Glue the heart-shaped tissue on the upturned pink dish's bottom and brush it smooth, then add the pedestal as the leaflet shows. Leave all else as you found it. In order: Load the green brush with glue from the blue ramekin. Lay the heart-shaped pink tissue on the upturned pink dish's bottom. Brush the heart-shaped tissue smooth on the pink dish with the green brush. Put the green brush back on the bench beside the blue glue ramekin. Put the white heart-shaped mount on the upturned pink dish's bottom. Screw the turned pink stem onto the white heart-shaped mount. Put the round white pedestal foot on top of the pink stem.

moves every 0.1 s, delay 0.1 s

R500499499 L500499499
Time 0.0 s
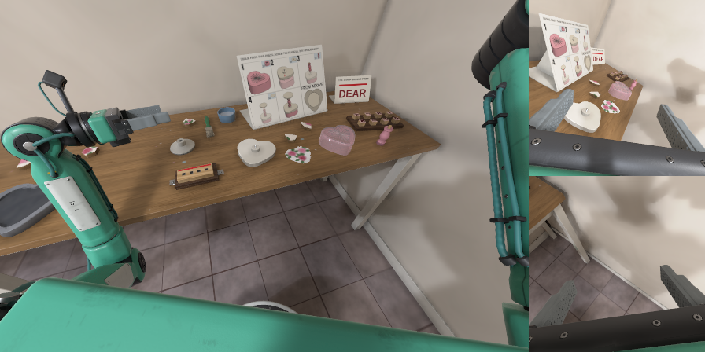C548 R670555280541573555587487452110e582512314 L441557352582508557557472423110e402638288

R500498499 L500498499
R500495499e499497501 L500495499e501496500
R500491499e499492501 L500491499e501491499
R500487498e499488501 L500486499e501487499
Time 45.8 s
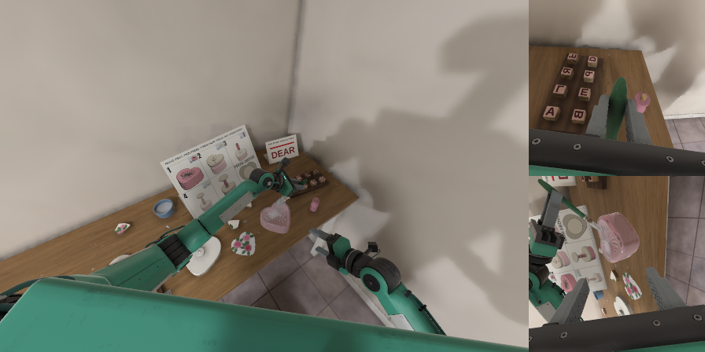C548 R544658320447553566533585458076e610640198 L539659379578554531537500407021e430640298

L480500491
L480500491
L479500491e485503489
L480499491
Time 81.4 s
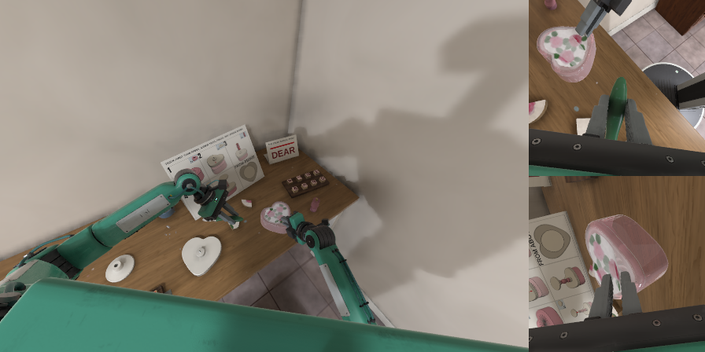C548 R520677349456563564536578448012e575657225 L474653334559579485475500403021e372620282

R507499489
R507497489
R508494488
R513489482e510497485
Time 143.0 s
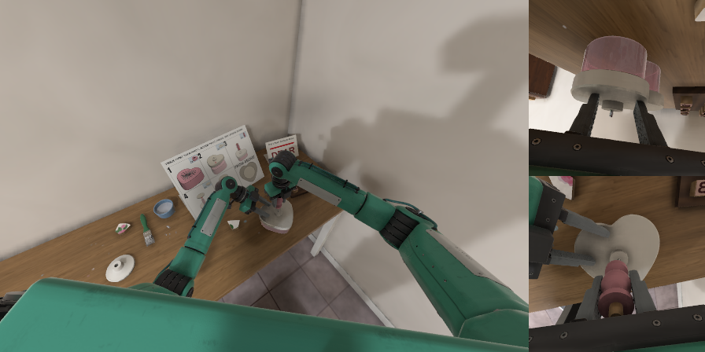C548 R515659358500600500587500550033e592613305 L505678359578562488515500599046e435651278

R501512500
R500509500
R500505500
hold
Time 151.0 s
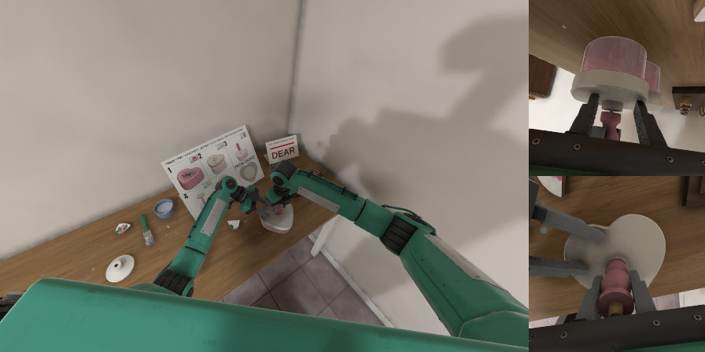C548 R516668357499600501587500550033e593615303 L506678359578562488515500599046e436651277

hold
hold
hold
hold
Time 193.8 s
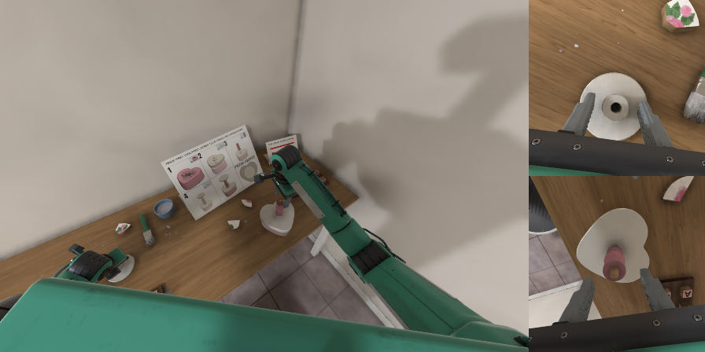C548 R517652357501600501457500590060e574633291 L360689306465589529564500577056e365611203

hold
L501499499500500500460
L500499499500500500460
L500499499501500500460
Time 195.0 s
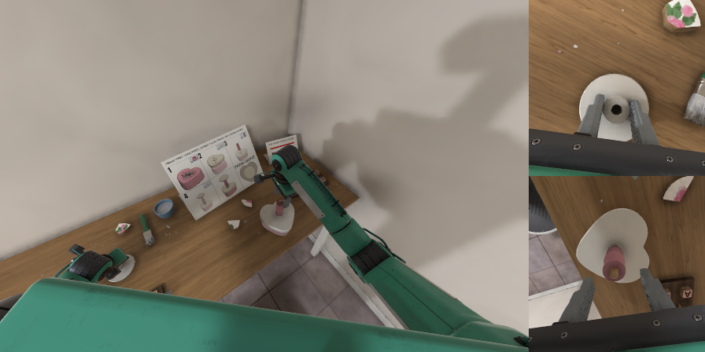C548 R517652357501600501457500590060e574633291 L360689306465589529564500577033e365611203

R498491505503499506500e509495504 L501479499
R497486508505499509500e513493505 L504472501
R495483511506499513500e517492505 L508470503500500499500
R494480513507498515500e517492504 L515472509503502495500
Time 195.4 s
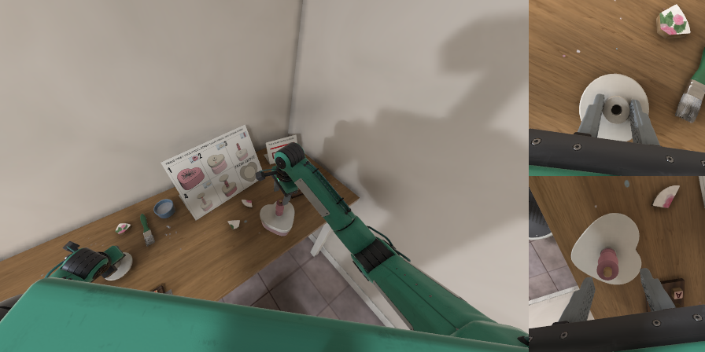C548 R516649360493600505456492589060e578631293 L361682306466589529564499577033e363608202

R494479514508498515500e512497501 L523475515507503490500
R492479513508498515500 L531477520508504486500
R493480511508498515505 L535478523509504485500
R493481511508498515500 L536478524509504485500e501507508
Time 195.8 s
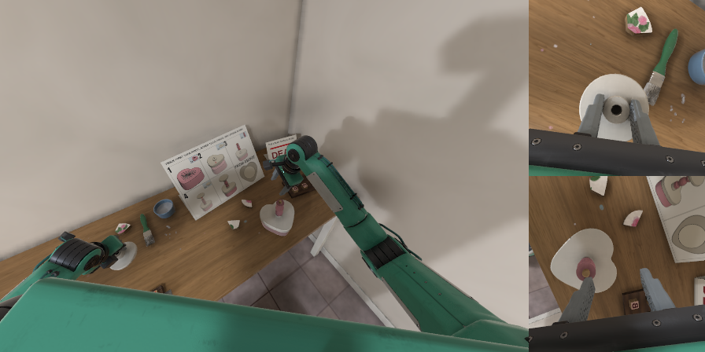C548 R512640366470594515457473586060e582630293 L370671313479590537566484574033e361606203

R494482510508498514513 L537477523509505485500
R494483508508498514500 L538477523509505485500
R493483507508499515512 L538478522508504485500
R492484506508499515500 L537479521508504485500e501510514
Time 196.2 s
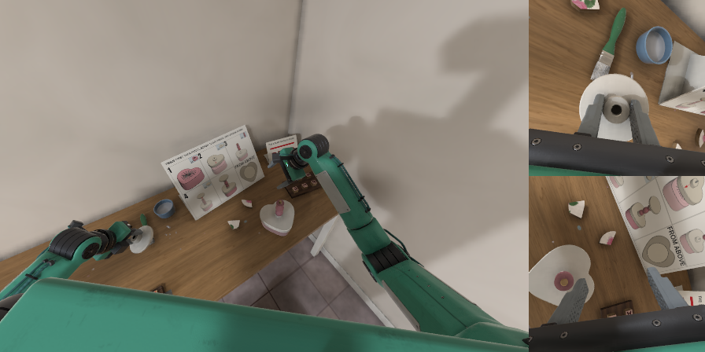C548 R509632371450583525463454580078e583632290 L386662324503587550564460566033e361609207

R493485505508498514513 L537479520508505485500e502511514
R493485504509498514500 L538478520508505484500e501510515
R493485503509499514507 L538478519507505484500e502511517
R489481500508499514500 L539479518507505485500
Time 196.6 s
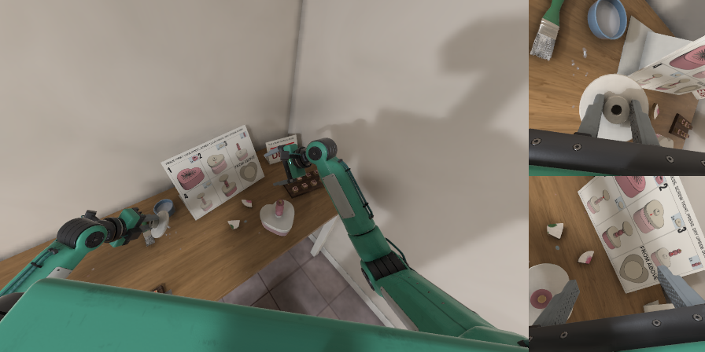C548 R505625374433566532473437573103e582636285 L402653334525577559556439556033e362613213

R483479494507499513500 L539480518507505485500
R478487481505499509500 L538480517507505484500
R477496471503500504500 L538480516507506484500e508515519
R482501472501500502500 L539481515507506485500e510517520
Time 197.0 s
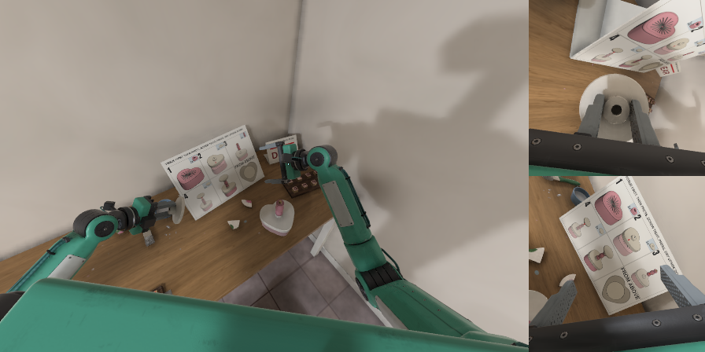C548 R498618371422550537484426565110e577641279 L419644342547562563543422545033e363619220

R489502480 L540481514506506484500e511518521
R496502490 L539481514506506484500e514520521
L539482515506506485500e518521522
L541482514506506485500e521523523
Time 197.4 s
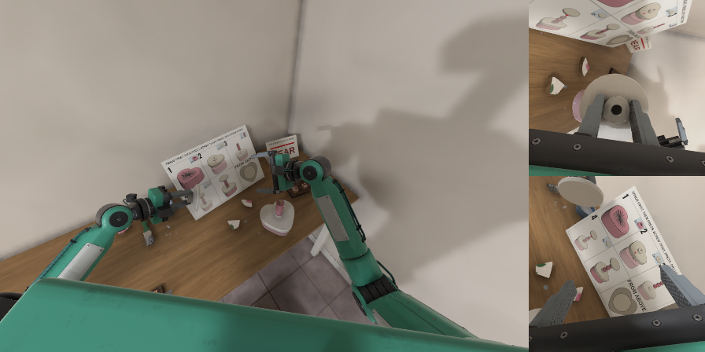C548 R492619363421548538486425565110e575645274 L436636349565543563526410534033e369627229

R501499498 L543481513506506484500e525524524
L545481512505507484500e529525526
L545481512505507485500e533525527
L544482512505507485500e537524526
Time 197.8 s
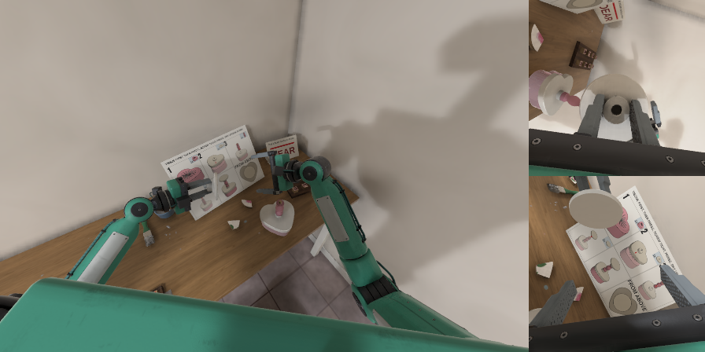C548 R492619362421548538485425565110e575645274 L455628356578520559506403525033e379637240

L541483511505506486500
L533487508504505490500
L523491504503504493500
L511494501
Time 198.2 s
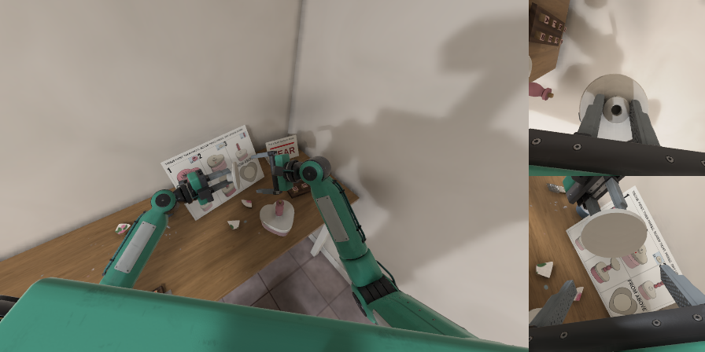C548 R492620362421548538485425565110e575645273 L472622361586500552489402518033e394646249

hold
hold
hold
R493500501
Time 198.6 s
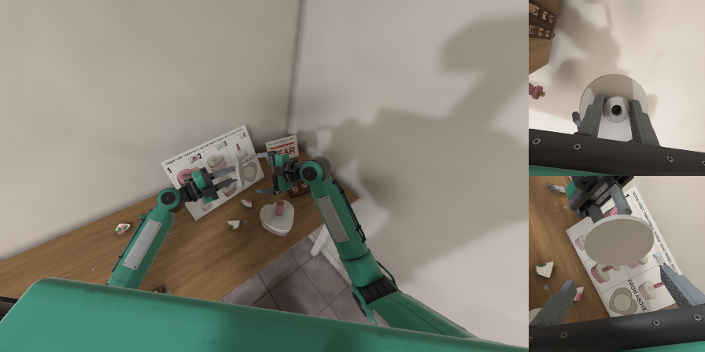C548 R492620362421548538485425565110e575645274 L475621362586496550486403517033e397648251

R484502503
R480502503 L501499499500500499500
R480501502
R483502500
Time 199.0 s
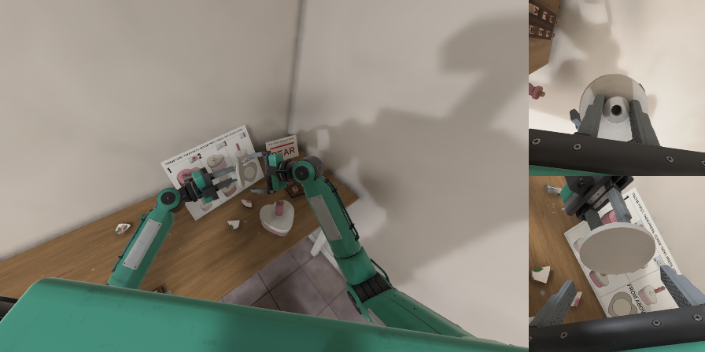C548 R486620363421548538485425565110e570644275 L475621362586496550485403517033e397648251

R486501498 L501499498
R487501498500500501500
R489501498
R494500498
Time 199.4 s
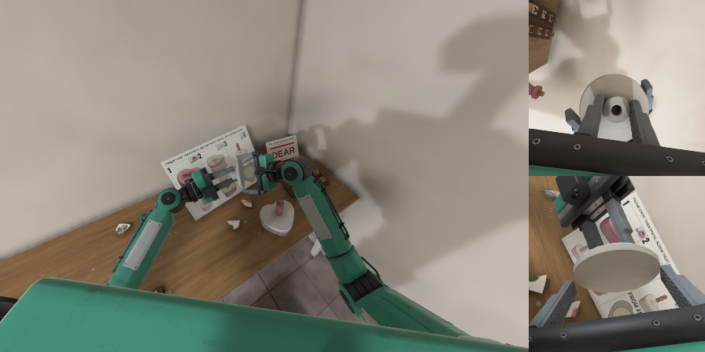C548 R479621364421548538486425565110e566644276 L475621362586496550485403517033e397648250

hold
hold
R501499499500500500478
hold
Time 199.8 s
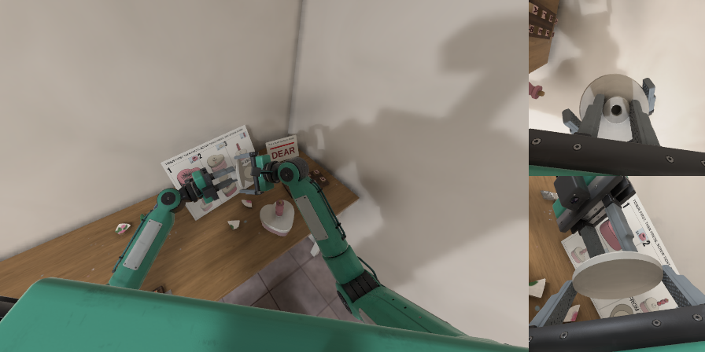C548 R477622364421548538486425565110e565644276 L475621362586496550485403518033e398648250

hold
hold
R501500497
hold
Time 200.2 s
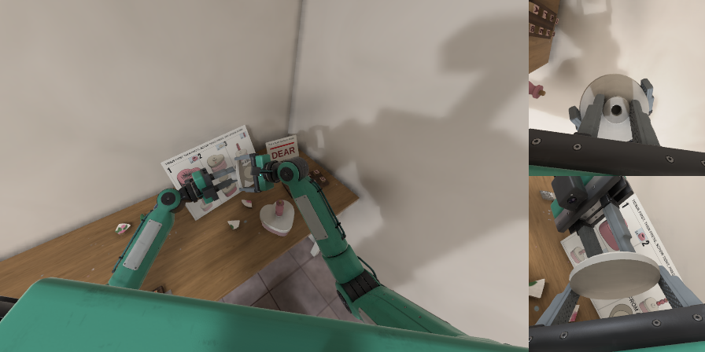C548 R477621364421548538486425565098e564644276 L475621362587496550485403518033e397648250

hold
hold
L501499499500500500500
hold
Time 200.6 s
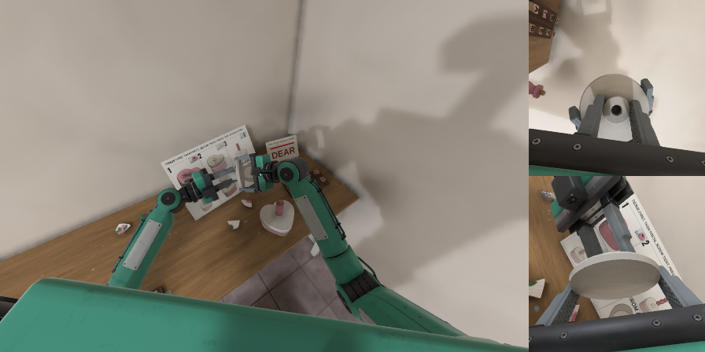C548 R477621364421547538486425565098e564644276 L475621361587496550485403518033e397648250

hold
hold
L501498499500500500523
hold
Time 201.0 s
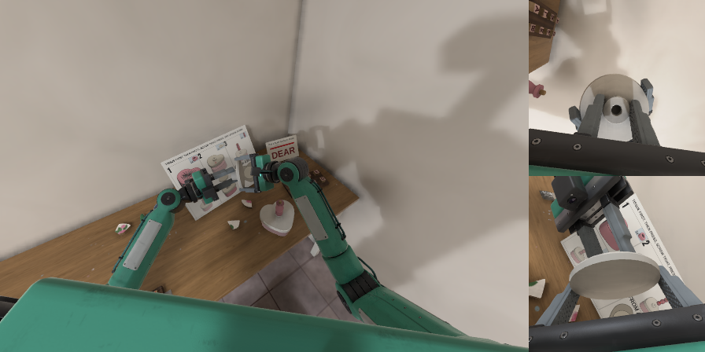C548 R477622364421548538486425565098e564644276 L475621361587496550485403518033e397648250

R501498499501500500500 L501499499
hold
L498499499
L492500499
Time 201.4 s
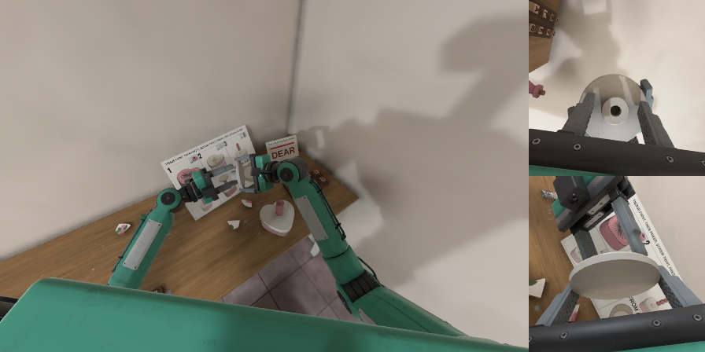C548 R477622364421548538486425565098e564644276 L475621361587496550485403518056e397648250

L485501499500499500500
L479501498
L478501497
L482501497
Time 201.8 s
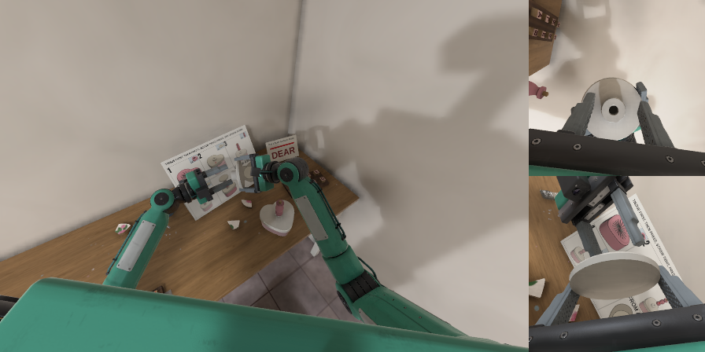C548 R477622364421548538486425565098e564644276 L468622361586496551485403518056e395647248

L488501498
L495500499
hold
hold
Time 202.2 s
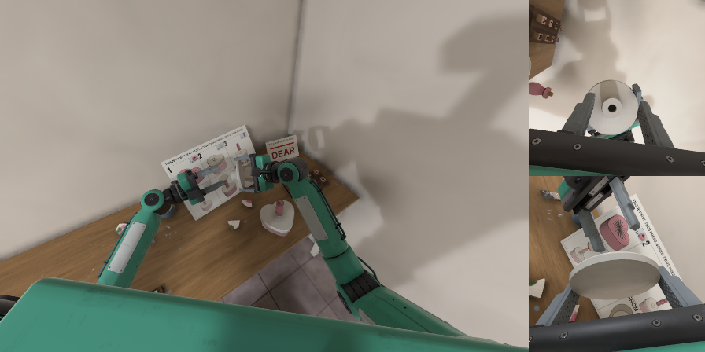C548 R477622364421548538486425565098e565644276 L462622361586496550485403518056e394646246

R504500498502499497500 L505502496499502503500
R507501498505499494500 L509505493498503506512
R511501499507498491500 L512509490496505510500
R513501498509497488500 L513513487495507513517
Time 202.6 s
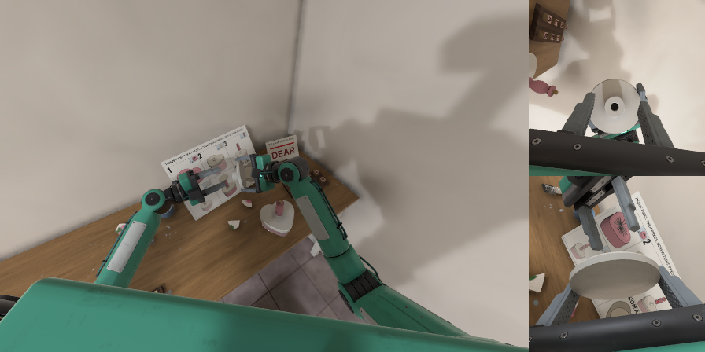C548 R478622363423550539482423562098e566644276 L464624360587501548490403520058e391645247

R515501498510496486500 L512516486494508514500
R515502498511496486500 L511517486494507514500
R516503499510497486500 L511518485494507514500
R515502498510496486500 L510518485494507513500
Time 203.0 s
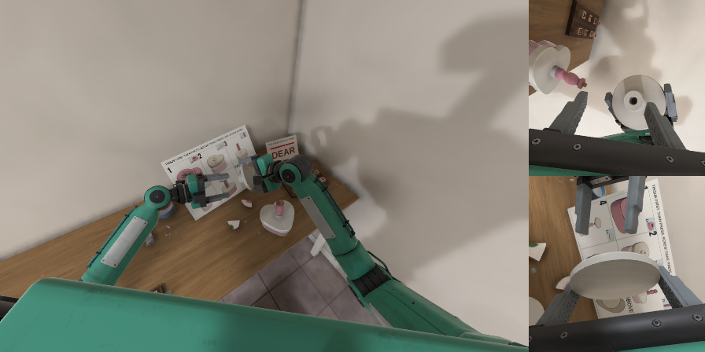C548 R484623363431558543463421548098e574642279 L469631354590522538512405528075e382639252

R515503498509495485500 L507515488495506511500
R515504498508495485500 L504510491497504507500
R515505497508495485500 L502504495499502504500
R516505497508494485500
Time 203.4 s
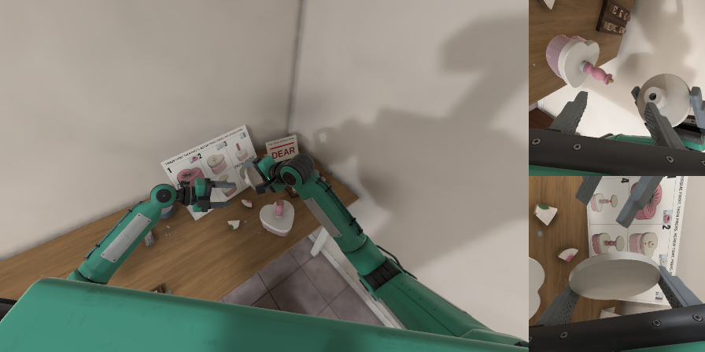C548 R491625363442566548443425534098e581638283 L472638350588539528529410533075e377634256

R516505497508494485500
R515506497507494485500
R515507497506494484500
R516508497505494484500
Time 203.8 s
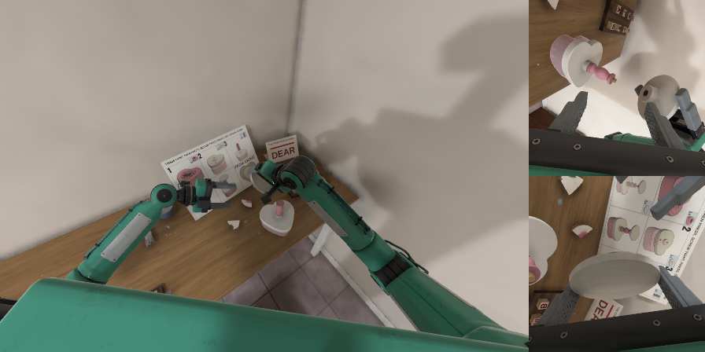C548 R497628362454572552424438520098e588634285 L472638349587540527531411533075e377634257

R516508497505494484500
R515509496505493484500e515487508
R515509496505493484500
R517510496504493484500
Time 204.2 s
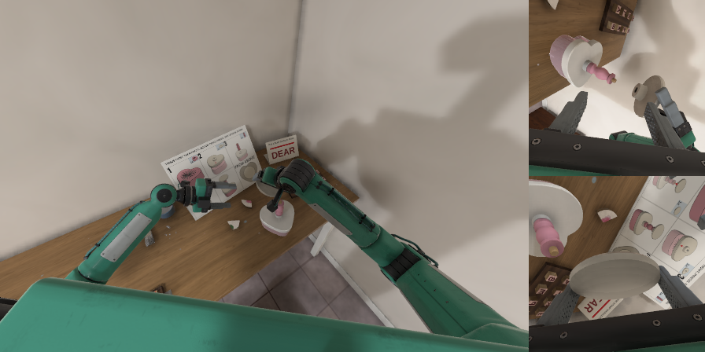C548 R504632361468578554410458507098e594630288 L472638349587540527531411533075e377634257

R517512496503493484500
R518514496502493484500
R517514495502493485500
R517513495502493486500
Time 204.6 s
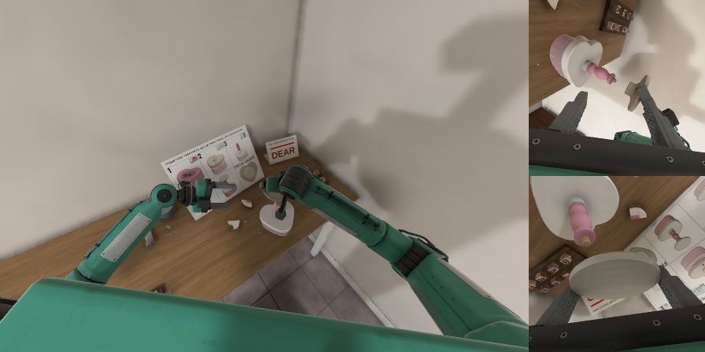C548 R511638360482581555402482495098e599626290 L472638349587540527531411533075e377634257

R513510495501495488500
R509506497501497492500
R505503499501498496500
hold
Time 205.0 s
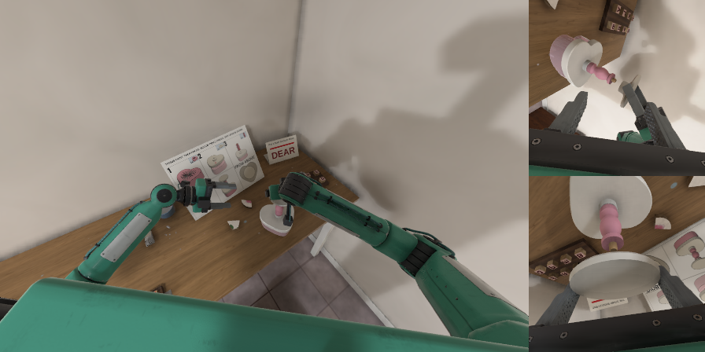C548 R516643359492582556401499487098e603623290 L472638349587540527531411533075e377634257

hold
hold
hold
R498502499499500500500
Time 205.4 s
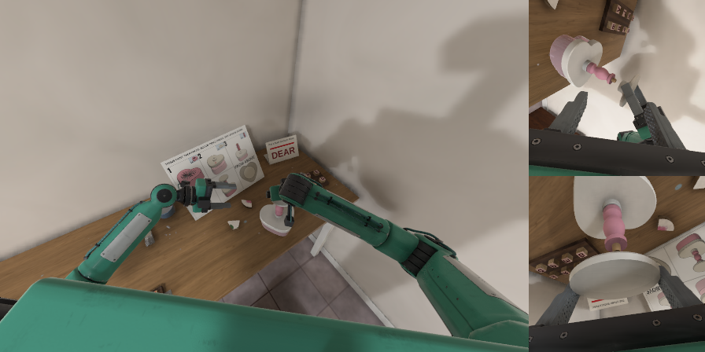C548 R517644359493582556401501486098e603623290 L472638349587540527531411533075e377634257

R496505501
R497506501
R499505500
R500503499
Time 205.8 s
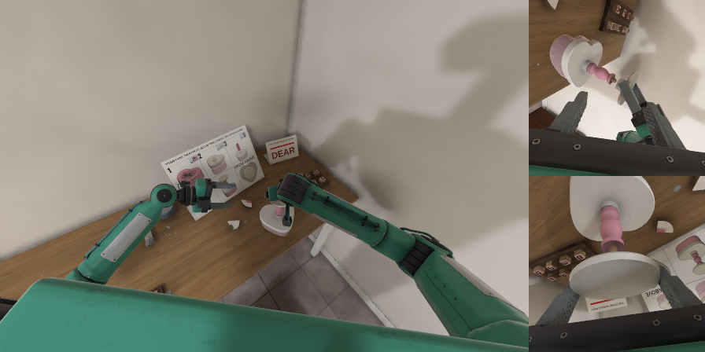C548 R515646360493583556401501486098e602624291 L472638349587540527531411533075e377634257

hold
hold
hold
R501500499
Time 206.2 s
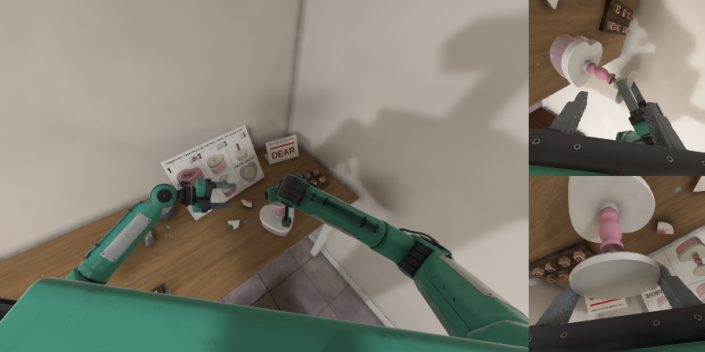C548 R515647360493583556401501486098e601624290 L472638349587540527531411533075e377634257

R501502499
R501503499
R501504498
R501504498
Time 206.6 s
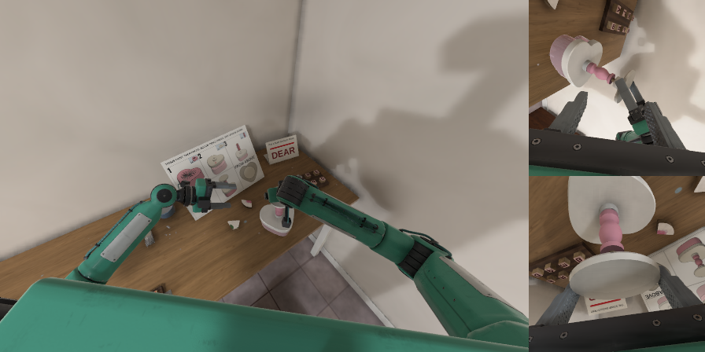C548 R515648360493583556401501486098e601624290 L472638349587540527531411533075e377634257

R500505498
R500505498
R501504498
R501504498
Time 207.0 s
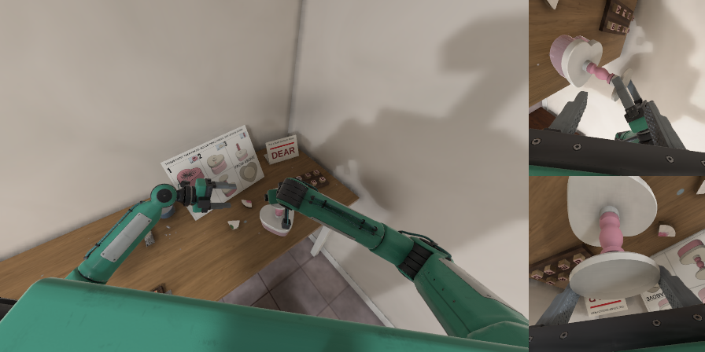C548 R515650360493583556401501486098e601625289 L472638349587540527531411533075e377634257

R501506498e501499501
R501499499500500500500e499500501
hold
hold
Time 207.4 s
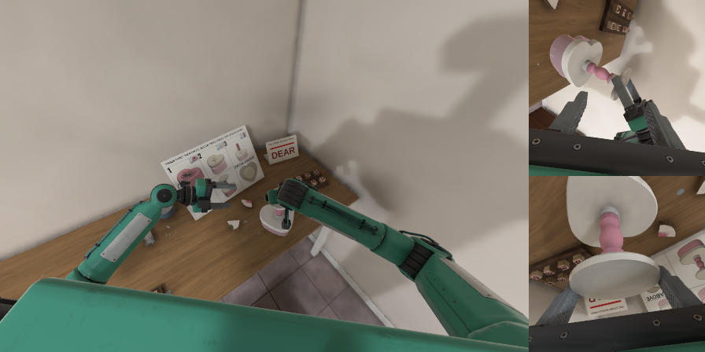C548 R515650360492582556401500486098e602625289 L472638349587540527531411533075e377634257

hold
hold
hold
R500500497
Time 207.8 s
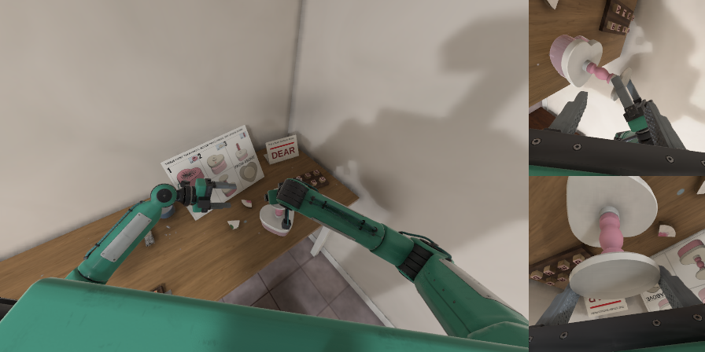C548 R515650360492582556401500486098e601626289 L472638349587540527531411533075e377634257

R500501497
R500503498
R501504498499500500500
hold
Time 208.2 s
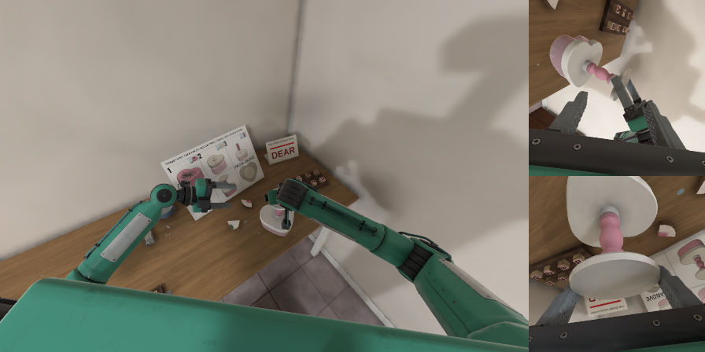C548 R515650360492582556401500486098e601626289 L472638349587540527531411533075e377634257

hold
hold
hold
R500502497
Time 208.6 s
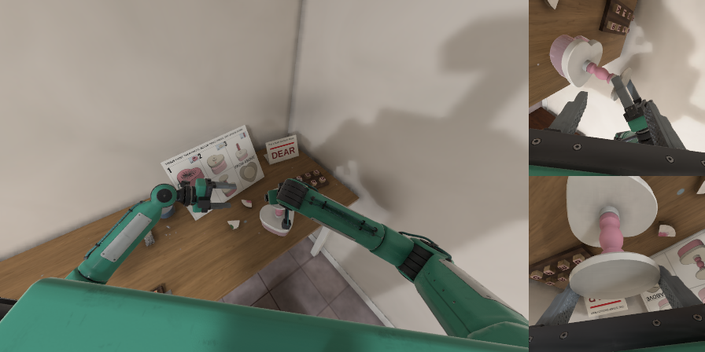C548 R515650360492582556401500486098e601626289 L472638349587540527531411533075e377634257

R500499497
R500496498
R501494498
R501493499
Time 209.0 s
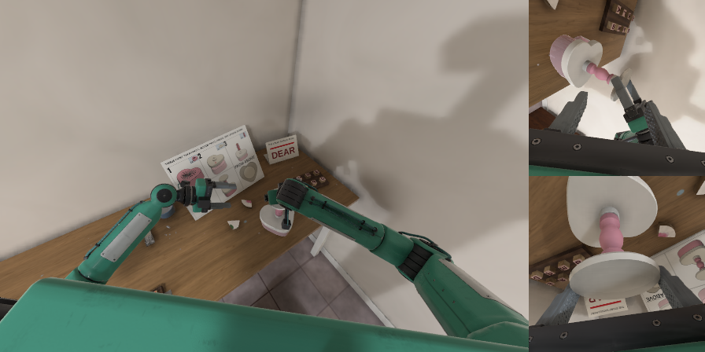C548 R515650359493583556401501486098e601626289 L472638349587540527531411533075e377634257

hold
hold
R500497498
hold
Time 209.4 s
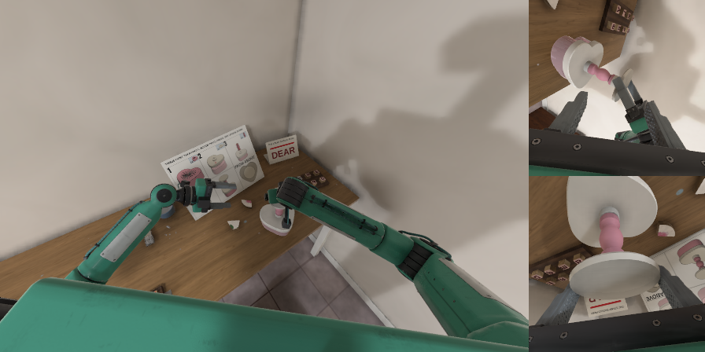C548 R515649360493583556401500486098e601625289 L472638349587540527531411533075e377634257

hold
hold
hold
hold
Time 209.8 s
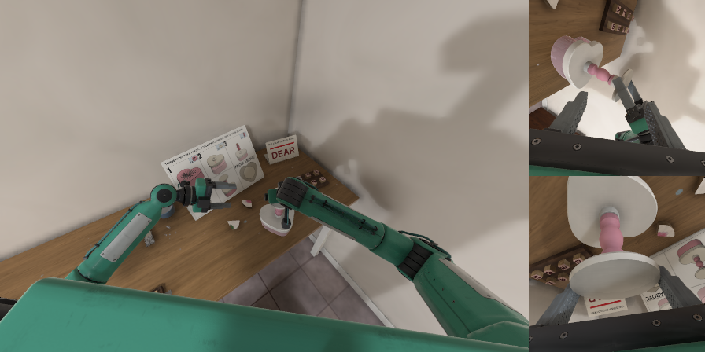C548 R515649359493583556401500486098e601625289 L472638349587540527531411533075e377634257

R501496498
hold
hold
hold
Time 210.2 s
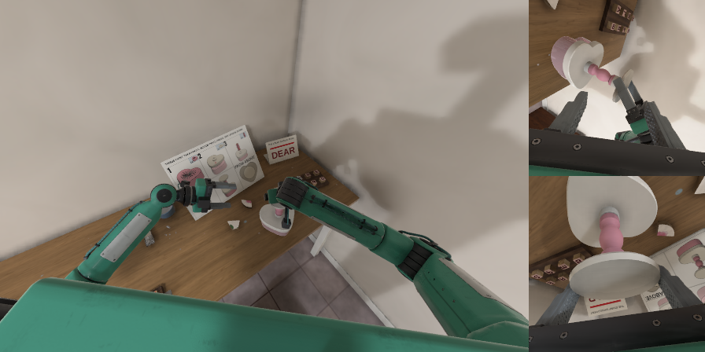C548 R515649359492583556401500486098e601625289 L472638349587540527531411533075e377634257

R501495498
R501494498
R501495499
hold
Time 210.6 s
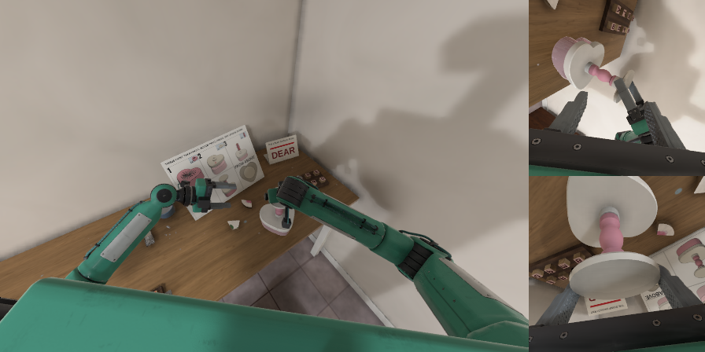C548 R515648359492583556401500486098e601625289 L472638349587540527531411533075e377634257

hold
R500497498
hold
hold
